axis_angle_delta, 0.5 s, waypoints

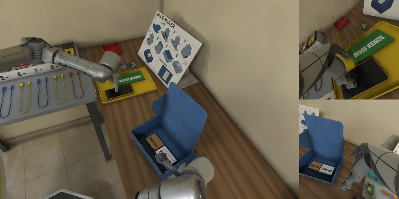R 601 -230 189, -1 42 -91, 100 0 -2, 74, tips 9 -10 133, 16 112 134, 7 47 80, -11 44 71. L 615 395 29, -3 -14 -99, -16 -98 14, 88, tips 10 1 134, 26 -103 135, 7 -103 135, -11 -43 71. Base. Camera 372 -407 795, 34 59 -74, 86 -50 -1

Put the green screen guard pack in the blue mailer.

right position: 0.1 -0.1 0.0; rotation: 0.99 -0.05 0.14 0.1; thumb: 0.0 0.0 0.0; index: 0.0 -0.1 0.0; middle: 0.0 0.0 0.0; ring: 0.0 0.0 -0.1
left position: 3.1 -0.6 1.5; rotation: 0.03 -1.00 -0.08 0.2; gripper: 8.6; thumb: 0.0 0.0 0.0; index: 0.1 -0.1 0.0; ring: 0.0 -0.1 0.0
base: 0.0 0.0 0.0
